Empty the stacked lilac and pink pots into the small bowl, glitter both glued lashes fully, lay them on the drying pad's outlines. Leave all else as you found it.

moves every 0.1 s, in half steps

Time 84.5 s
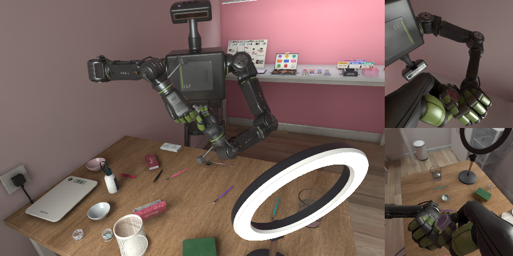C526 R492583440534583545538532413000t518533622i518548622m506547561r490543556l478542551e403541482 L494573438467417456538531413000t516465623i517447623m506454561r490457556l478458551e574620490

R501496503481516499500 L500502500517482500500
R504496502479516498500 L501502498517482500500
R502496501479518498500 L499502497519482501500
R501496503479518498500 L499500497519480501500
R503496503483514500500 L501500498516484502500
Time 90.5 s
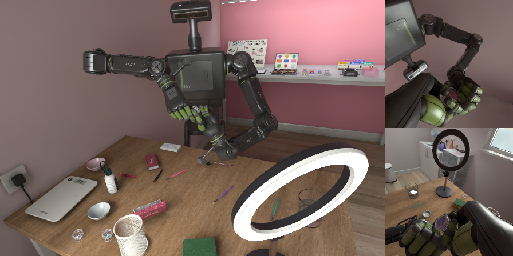C526 R492583438544590506509502400001t514532623i517550623m506547561r490543556l478542551e398535488 L494573438465416459536528411000t517465623i517447623m507455561r490458556l478458551e574619489

R499498502492508499500 L501498498506492500500
R499498502489510500500 L503496499511488500500
R499498502491508501500
hold
L501498498504496502500
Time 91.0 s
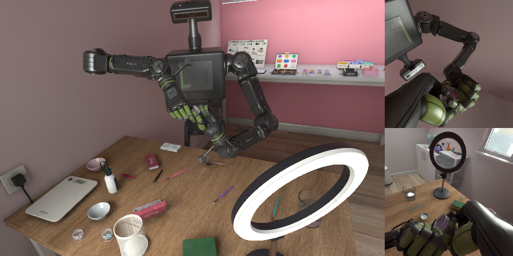C526 R492583438544590501506499400001t514533623i517550623m506546561r490543556l478542551e398534488 L494573438466418455539531413000t519465623i517447623m507454561r490458556l478458551e575620491

R499500502
L500498500
hold
hold
hold
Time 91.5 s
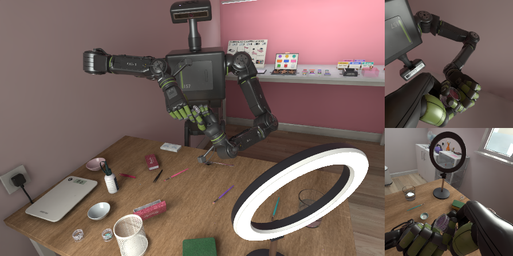C526 R492583438544590501506499400001t514533623i517550623m506546561r490543556l478542551e398534488 L494573438466418454539532414000t519465623i517447623m507454561r490458556l478458551e575620491

hold
L500496500504496502500
L500496500508492501500
L500496500512488503500
L502496501512488503500
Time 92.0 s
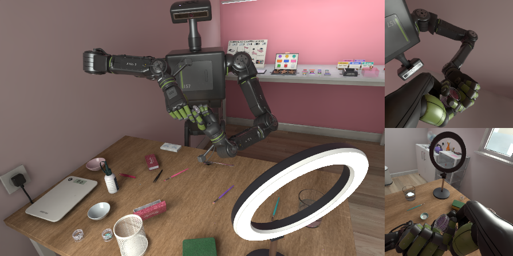C526 R492583438544590501506499400001t514533623i517550623m506546561r490543556l478542551e397534488 L494573438468419451542535416000t519465623i517447623m507454561r490458556l478458551e575621493

L503496499513488501500
L501496498510490502500
hold
hold
hold
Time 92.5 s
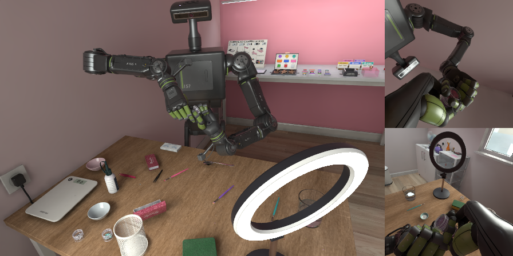C526 R492583438544590501506499400001t514533623i517550623m506546561r490543556l478542551e397534488 L495573437471421445545539420000t519465623i517447623m507454561r490458556l478458551e576623495

hold
hold
hold
Rt506537482i508466478
Rt505536483i507467479
Rt505535484i507468480
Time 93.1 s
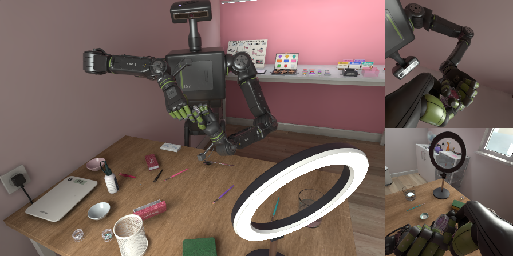C526 R492583438544590501506499400001t514532623i517550623m506546561r490543556l478542551e397534488 L495573437471421445545539420000t519465623i517447623m507454561r490458556l478458551e576623495

hold
Rt505534485i506469481
hold
Ri506470482
Rt505533486
Lt501468484i506529484m500501502r500499500
L500498500t500487496i502512496m500500501
Lt500501500i500499500r500501500
Lt500503500i500498500r500501500
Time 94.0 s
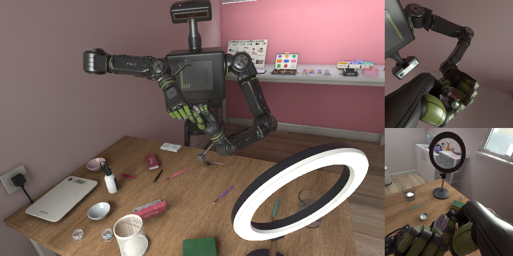C526 R492583438544590501505498400001t514532623i517550624m506546560r490543556l478542551e398534488 L495573437471422445546539420003t520467624i516444624m507454561r490458556l478458551e576623495

Lt500504499i500497499
Lt498515500i499484500m500501505r500502502l500500502
Lt496516501i499479501m500502507r500501506l500501503
Lt497511501i500478501m500502509l501503504
Lt497504500i500482500m499503508r500500504l501502505
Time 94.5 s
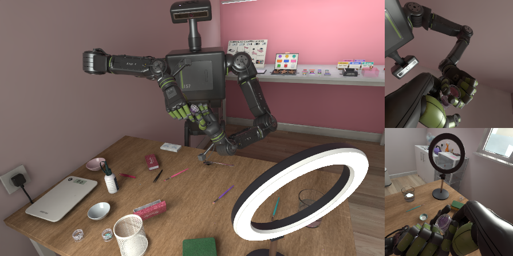C526 R492582438544590500505497400000t515532623i518548623m506546560r490543556l478542551e397535489 L495574437472422444546540421026t516483624i515426625m507456569r490459562l479460555e576623496

Lt499500500i501485499m499501508r500500502l500500503
Lt499500500i501487500m499500507r500500502l500500503
L497496507m500498506r500500502
L495498511m500498505r500500502
L497500512i500492500r500500502l500500501
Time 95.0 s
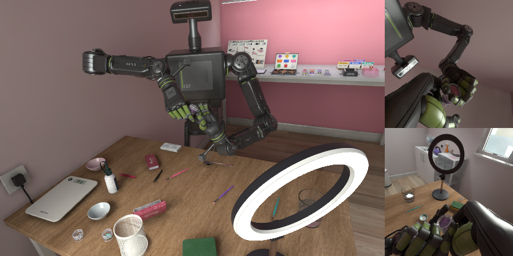C526 R492583438545589499505496400000t516532623i518548623m506546560r490543556l478542551e397535489 L495574437472422444546540421029t515483624i515421625m506456577r490460565l479461559e576623496

L499502513
L501500513i500494500
L504498512
L513492516496500498500i501496500m500500499
L521484522493502497500i500498500m500500498e530490501
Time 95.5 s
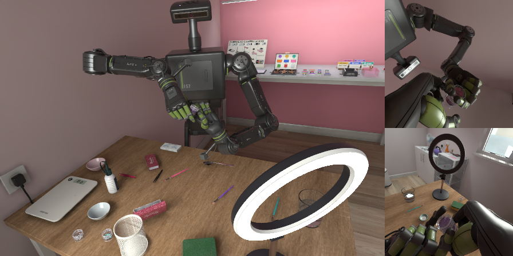C526 R492583438545590499505497400000t516532623i518548623m506546560r490543556l478542551e397535488 L498573440471422445546539420032t515483624i515416625m506456578r490460566l479461559e578623498

Rt503531487i505475485 L515476528489504495500i500503500m500501496e529484492
Rt502524492i504482491 L502472531483506493500i500506500
R499500502508492501500 L486470533476508490500i500506500
R499500502519482501500i504481491 L476468538470510488500i500504500m500500499
R499498502523478501500e506498496 L472470538469512487500
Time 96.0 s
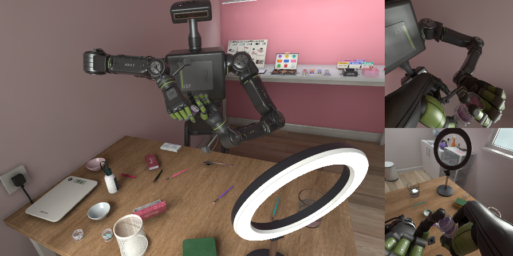C526 R492583438543590511513506401001t516531623i517549624m506546560r490543556l478542551e398535488 L495566449461415464543517411028t515483624i515423625m506456575r490460566l479461559e583618493

R501498503523478503500 L473474541469512485500
R503498503521478502500 L475478540469510485500i500501500
R502498505522476500500 L477480540467510485500
R500498504523476501500 L478484538467510485500
R501498503523476503500 L479488537468508483500
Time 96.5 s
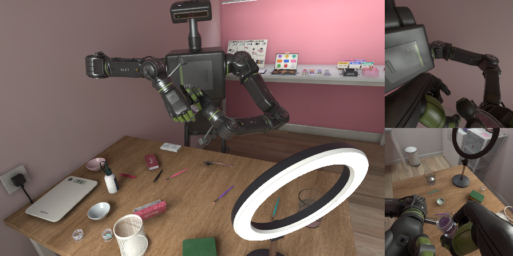C526 R492583440537585536532525409001t516531623i517550624m506546560r490543556l478542551e401538485 L488561460448415492535488407028t515483624i515423625m506456575r490460566l479461559e584609483

R501498503523478503500 L481492536468508483500
R500498504523478503500 L484496534470508483500
R502498505523476501500 L487498531470508483500
R502498505522478500500 L488500530468506483500
R501498503513486501500 L489504526468506483500
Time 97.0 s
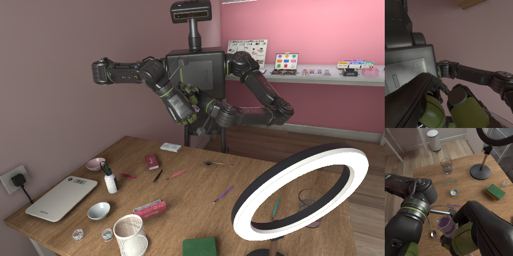C526 R492583441525575562551544426001t516531623i517550624m506546560r490543556l478542551e409543478 L483561470434428522523453415028t515483624i515423625m506456575r490460566l479461559e585599476

L490508524468506483500
L493508523468506483500
L494508519468504483500
L497510514468502483500
R499498502 L497512512469502481500e504452480
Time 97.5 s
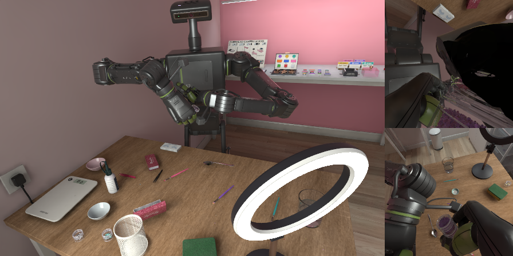C526 R492583441524574563551545427001t516531623i517550624m506546560r490543556l478542551e410543478 L481565475426447542512429430028t515483624i515423625m506456575r490460566l479461559e585589470

L499514508469502481500
L502514505468502483500
L504514502468502483500
L505512498468500483500
L507512494468500483500
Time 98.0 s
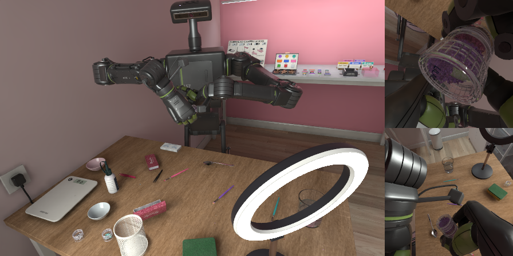C526 R492583441524574562551545427001t516531623i517550624m506546560r490543556l478542551e410544478 L481570476420477555496410457028t515483624i515423625m506456575r490460566l479461559e587577467

L508512490469500481500
L510510487469498481500
L510508485468496483500
L514508482468496483500
L515506480468496483500
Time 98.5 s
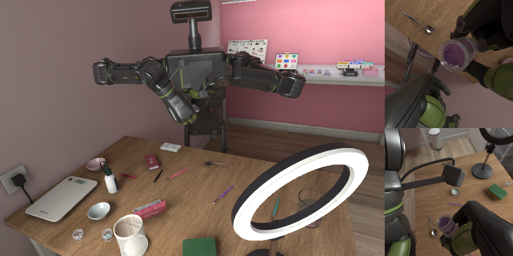C526 R492583441524574562551545427001t516531623i517550624m506546560r490543556l478542551e410544478 L484575471417508555480403485028t515483624i515423625m506456575r490460566l479461559e588567465

L516502476468496483500
L517500474468496483500
L518498471467494485500
L521494470467494485500
L524490469468494483500e507456505
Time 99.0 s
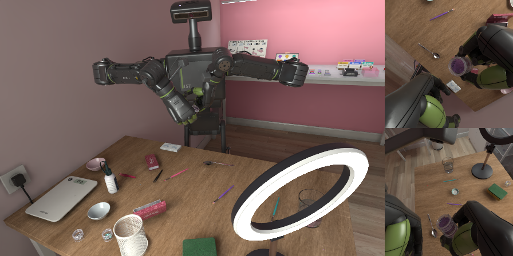C526 R492583441524574562551545427001t516531623i517550624m506546560r490543556l478542551e410544478 L489576463418534546467406510028t515483624i515423625m506456575r490460566l479461559e589556465

L522488468467492485500
L522484466467492485500
L525480465469492485500
L528476464469490487500
L528474464469490487500
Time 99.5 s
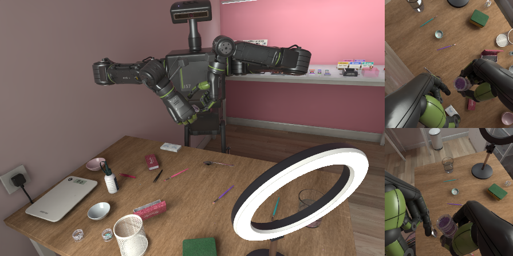C526 R492583441524574562551545427001t516531623i517550624m506546560r490543556l478542551e410544478 L496573452421556526453418534028t515483624i515423625m506456575r490460566l479461559e592546468

L530470465467490486500
L527466466467490486500
L521470470472490489500
L515478474476492490500
L503492482481494492500
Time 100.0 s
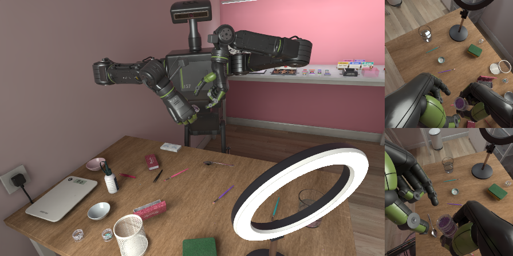C526 R492583441524574562551545427001t516531623i517550624m506546560r490543556l478542551e410544478 L503566442427569501441436549028t515483624i515423625m506456575r490460566l479461559e593539470

L491502490488496497500
L489504495494498500500
L496502500
hold
L501498503
hold
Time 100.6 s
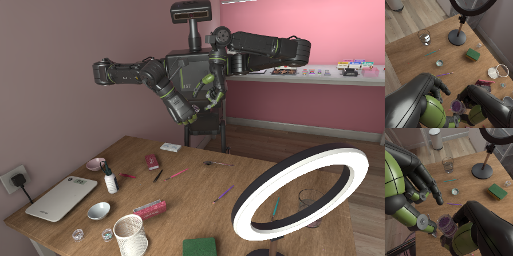C526 R492583441524574562551545427001t516531623i517550624m506546560r490543556l478542551e410544478 L502567440428570496439440552028t515483624i515423625m506456575r490460566l479461559e591538469

Lt500502501i500497501m500500503
Lt500511502i501489502m499500518
Lt500521501i505478501m499481540
Lt500525498i506478499m499450545
Lt500519497i505484497m501440531
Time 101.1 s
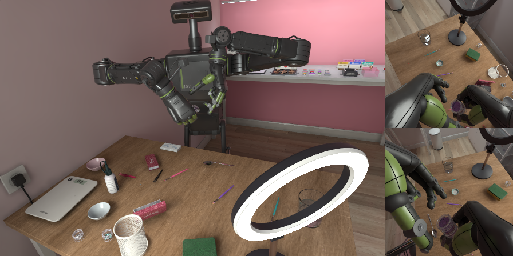C526 R492583441524574562551545427001t516531623i517550624m506546560r490543556l478542551e410544478 L502567440428570496439440552078t515506625i520400626m505426622r490460566l479461559e591538469

Li504492497m501460510
Lm501479501
Li502496499
Lt500496501i501502500m501506500
Lt500484502i501510500m500511500
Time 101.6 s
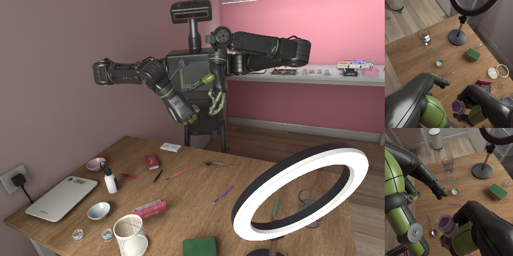C526 R492583441524574562551545427001t516531623i517550624m506546560r490543556l478542551e410544478 L502567440428570496439440552095t515510624i523400626m506399626r490460566l479461559e591538469

Lt500484501m500510499
Lt500487500m500511500
Lt500491500i500507499m500512500
Lt500487500i500511500m500512500
Lt500488500i500511500m500512500
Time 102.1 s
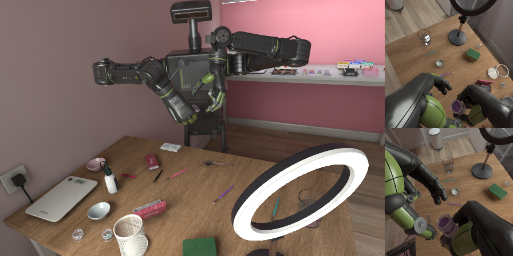C526 R492583441524574562551545427001t516531623i517550624m506546560r490543556l478542551e410544478 L502567440428570496439440552056t515488625i524416626m506417625r490460566l479461559e591538469

Li500511500m500505500
Lt500498500i500505500m500505500
Lt500502500i500501500m500501500
Lt500494499i499503499m500506499r500500499
Lt500498500i500502500m500502500r500500501
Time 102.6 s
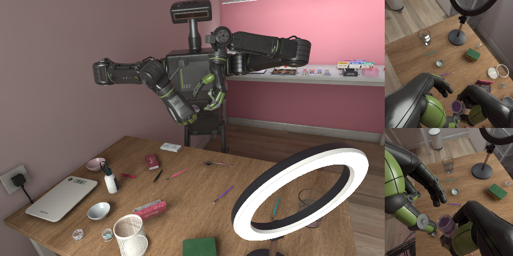C526 R492583441524574562551545427001t516531623i517550624m506546560r490543556l478542551e410544478 L502567440428570496439440552041t515481624i523424625m506425625r490460565l479461559e591538469

Lt500493499i500505499m500504499r499500500
Lt500502500i501500500m500499500
Li500499500
hold
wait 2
L493504501503502488500
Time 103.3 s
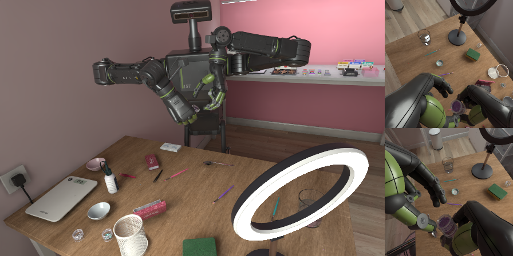C526 R492583441524574562551545427001t516531623i517550624m506546560r490543556l478542551e410544478 L502567440429570496438440552042t515482624i524425625m506425625r490460566l478461559e591538469

L484510502506506481500
L480512502506506481500
L484512502503504486500
L488510504504502491500
L490510503502502494500
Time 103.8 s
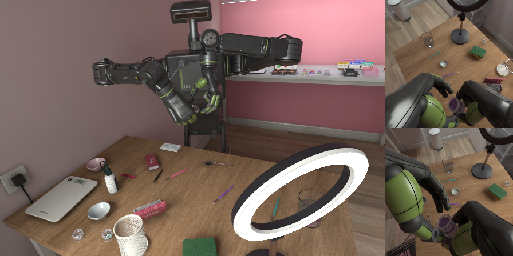C526 R492583441524574562551545427001t516531623i517550624m506546560r490543556l478542551e410544478 L498571440439579503433447552042t515482624i524425625m506425625r490460566l478461559e582536466

L490510503
L490510503
L490510503
L492510503
hold
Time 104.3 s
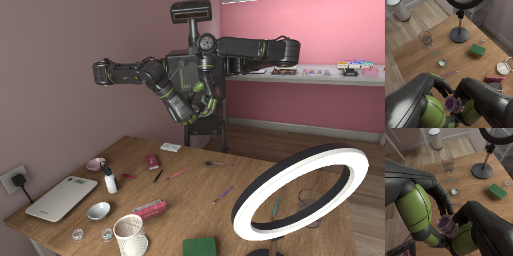C526 R492583441524574562551545427001t515531623i517550624m506546560r490543556l478542551e409544478 L496574440440580503433447552042t515482624i524425625m506425625r490460566l478461559e580537465

Rt502526491i504478489 L497502503
Rt503529489i505475486
Rt504532486i506472483
Rt505534485i506471482 Lt501498500i500502500m500502500
Lt501495500i500504500m500504500
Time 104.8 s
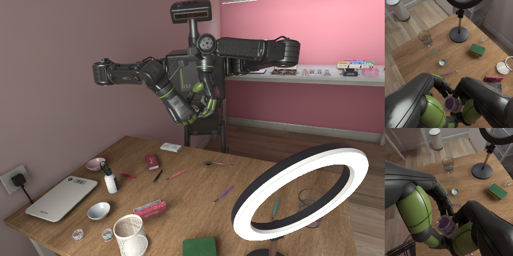C526 R492583441524574562551545427000t515532623i518548623m506546560r490543556l478542551e409544478 L495574440440580503433447552041t514482624i524425625m506426625r490460566l478461559e580537465

Li500504500m500504500
Li500499500m500504500
Lt501495500i500499500m500504500
Lm500504500
Lt501500500m500504500
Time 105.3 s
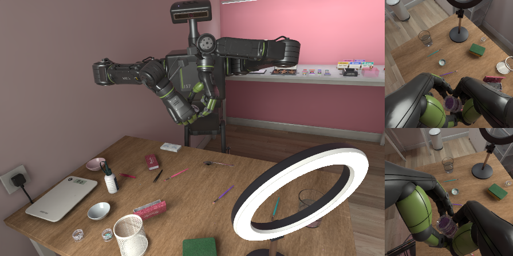C526 R492583441524574563551545427000t515532623i518548623m506546560r490543556l478542551e409544478 L495574440440580503433447552036t514480624i524425625m506432625r490460566l478461559e580537465

Lm500504500
Lm500504500
Lm500504500
Lm500504500
L499498502t502494499i500502499m500501499
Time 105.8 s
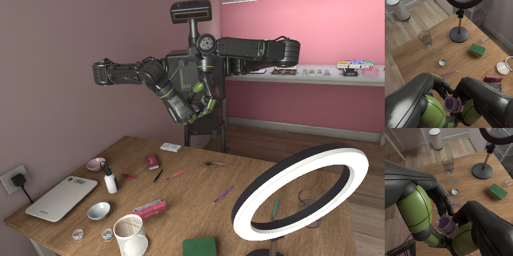C526 R492583441524574563551545427000t515532623i518548623m506546560r490543556l478542551e409544478 L496574440440580503433447552035t513482624i524425625m506437625r490460566l478461559e580537465

Lt503482497i499508499m500506497r500500498l501500498
Lt504471492i499513497m500511494r500500497
Lt504468489i499515496m499514493l501500497
Lt503473490i499511497m499515493r500500497
Lt504472490i499511498m499516494r500500497l501500498
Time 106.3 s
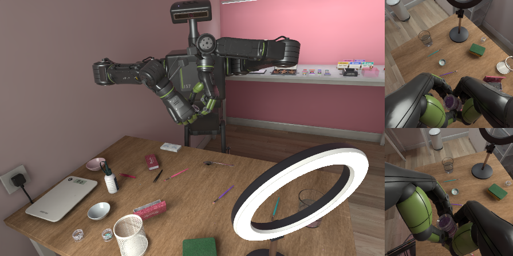C526 R492583441524574563551545427000t516532623i518548623m506546560r490543556l478542551e410544478 L495574440440580503433447552021t514471623i523434624m506437624r490460562l479460556e580537465

Lt504472490m500517494l500500498
Lt504471489i499513497m500518493r500499497l500500498
Lt504469488i498514496m499519492l500500498
hold
Lt504468488i498514496m499520492r500499497l500499498
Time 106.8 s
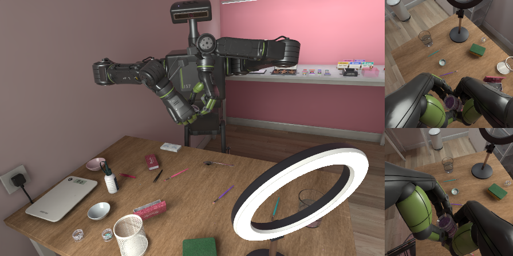C526 R492583441524574563551545427000t516532623i518548623m506546560r490543556l478542551e410544478 L496574440440580503433447552019t514472623i523435625m504440625r490459559l479460553e580537465

L499498502504494500500
L499498502513482499500
L497498501520472499500t504466487i497516495m498520490r500499499l500499499
L497498501522468498500
L497496501522468498500e478492495
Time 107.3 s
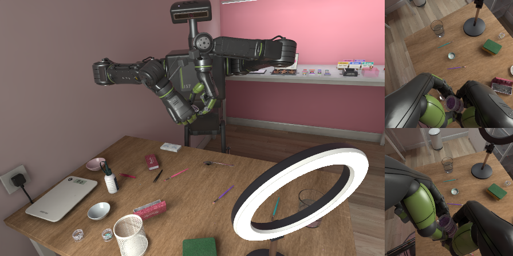C526 R492583441524574563551545427000t516532623i518548623m506546560r490543556l478542551e409544478 L496574440440580504425443532020t512473624i524437625m511439626r490458556l478459551e576536464

L496496500522468500500
L497498501522468500500
L497498501523468501500t510465486m494522490r500499499
L497496501524468499500e482482501
L497496501524468499500
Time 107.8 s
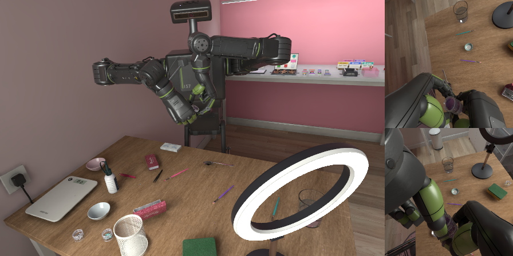C526 R492583441524574563551545427001t516531623i518548623m506546560r490543556l478542551e409544478 L496574440441581504419441493017t504470623i524438624m511439627r490457556l478459551e572534463

L497496503523468501500
L497496503523466501500t515466487i498514495
L497496501520472499500
L497496501511484500500
Lt518468488i497513495m493524489
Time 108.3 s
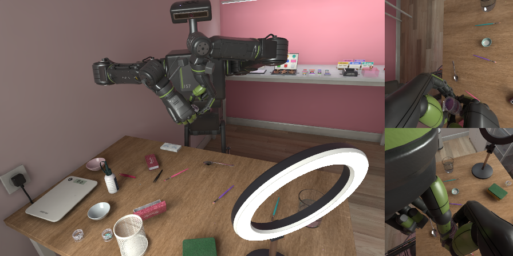C526 R492583441524574563551545427001t516531623i518548623m506546560r490543556l478542551e410543478 L495574440441581503423445467013t499467621i525440624m512438627r490457556l478459551e569534462

L498496504501498503500
hold
hold
hold
hold
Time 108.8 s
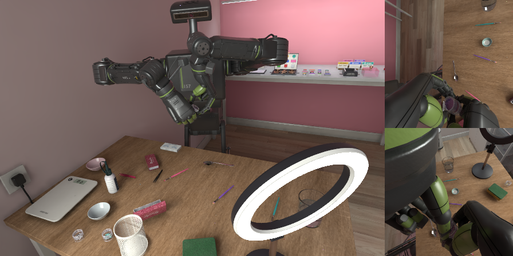C526 R492583441524574563551545427001t516531623i518548623m506546560r490543556l478542551e410543478 L496574440441581503423445467012t499466621i525440624m511438627r490457556l478459551e569534462

L497496503
L501498503500500500500
hold
hold
hold
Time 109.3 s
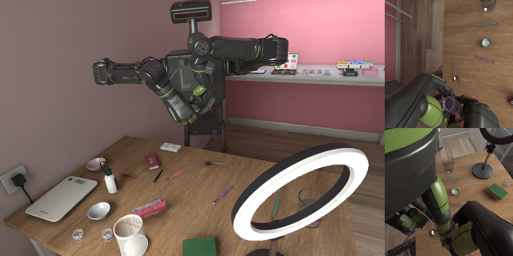C526 R492583441524574563551545427001t516531623i518548623m506546560r490543556l478542551e410543478 L496574440441581503423446467012t499466621i525440624m511438627r490457556l478459551e569534462

L501498503500500500500
hold
hold
hold
hold
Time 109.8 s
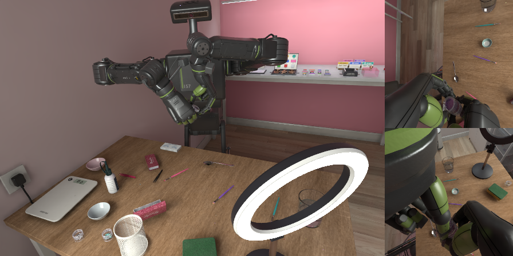C526 R492583441524574563551545427000t516532623i518548623m506546560r490543556l478542551e410543478 L496574440442581503422446468011t499466621i525440624m511439627r490457556l478459551e569534462

Lt517479494i498507498m495517492r500501502l501500501
Lt513499501i500494501m496500497r500502506l500501503
Lt510513503i499486501m497488498r500501506l501503506
Lt511516502i499485500m499484498r500502508l501502507
Lt513517502i499489500m499486500r500501505
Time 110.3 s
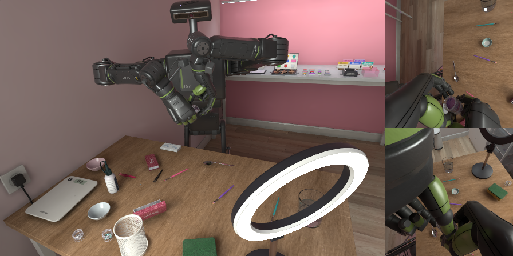C526 R492583441524574563551545427000t517532623i518548623m506546560r490543556l478542551e410544478 L496574440441581503423445467034t508476623i524426625m507427625r490460564l479461558e569534462

Lt515514501i499496500m499495500r500501503
Lt512511501r500500501l500500501
L497498501t510509500i500501500
L494496500501498503500t506507500
L490492498
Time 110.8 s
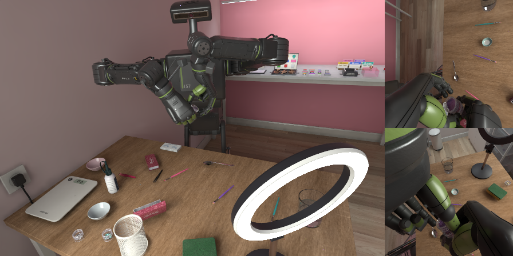C526 R491583440525574563551545427000t517532623i518548623m506546560r490543556l478542551e409544478 L496574440440580503424445467042t519481624i524425625m506424625r490460566l479461559e569534462

L490492498t503507501
L490494498t502509501
L492494499t501510501
Lt500511501
Lt499512501
Lt499513501
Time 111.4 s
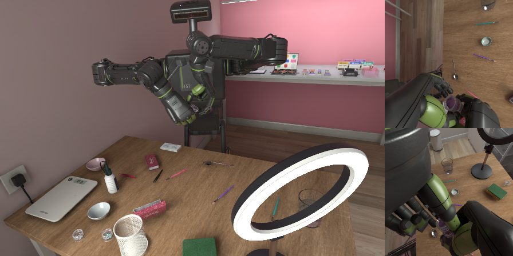C526 R491582440526574563551544427000t517532623i518548623m506546560r490543556l478542551e409544478 L495573440440580503424445466039t518479625i524425625m506424625r490460566l479461559e568534462

L496498500t498500501i500504500m500505500
Lt497495500
Lt498494499i500504500m500505500
Lt499495499i500504500m500505500
Lt499497500i500504500m500505500
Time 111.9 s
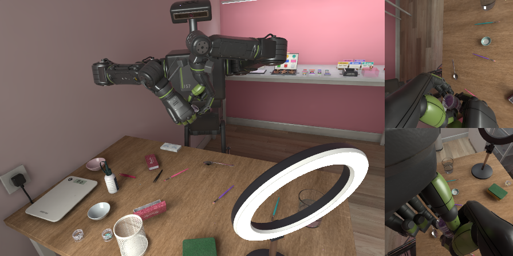C526 R492583441525574563551545427000t517532623i518548623m506546560r490543556l478542551e409544478 L494573440440580503424444466025t516470624i524429625m506431625r490460566l479461559e568534462

Lt499503500i500499500m500502500
Lt501490497i499505499m500505498r500500499l500500499
Lt502477491i498512497m499511495r500500497l501500497
Lt504468486i498518495m499517493
Lt503470487r500500497
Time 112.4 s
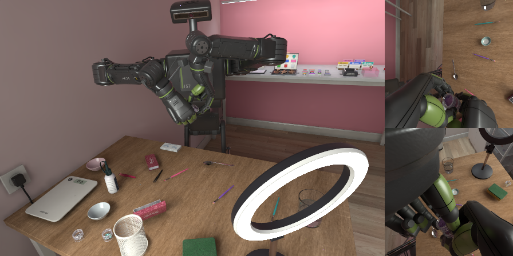C526 R492583441525574562551545427000t517532623i518548623m506546560r490543556l478542551e409544478 L494573440440580503424444466021t516467623i524430625m506432625r490460563l479461557e568534462

Lt503470487i498518495m500517493r500500497l501500497
hold
Lt504469486m500518493r500500497
Lt504468486i497518495r500500497l500500498
hold
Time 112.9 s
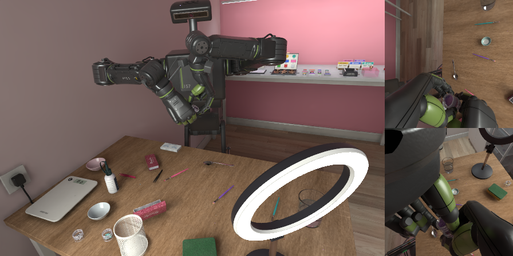C526 R492583441524574562551545427000t517532623i518548623m506546560r490543556l478542551e409544478 L494573440440580503424445466021t515467623i524431625m506432625r491460559l479461553e568534462

hold
Lt504468485i498519494m500519492r499499498l500499499
hold
hold
Lr500498499l500499499
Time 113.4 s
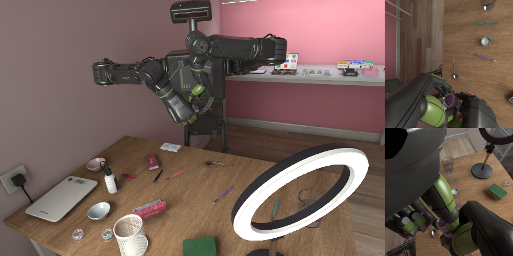C526 R492583441524574562551545427000t517532623i518548623m506546560r490543556l478542551e409544478 L494573440440580503424445466020t516467623i525431625m507432625r490459557l479460552e568534462

hold
hold
hold
L499500502504494500500
L499500502515480500500
